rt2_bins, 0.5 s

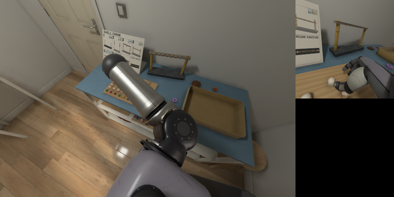R 502 -458 877, 47 -40 -79, -60 -80 4, 22, tips 12 15 104, 13 63 105, 5 36 62, -8 34 55. Base. Head -55 58. Camera 91 -58 1492, 30 -43 -85, -82 -57 0

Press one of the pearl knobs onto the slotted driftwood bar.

0 138 119 106 128 128 128 185 128 128 128 128 128 128 128 128 128 128 128 128 128 128 128 128 128
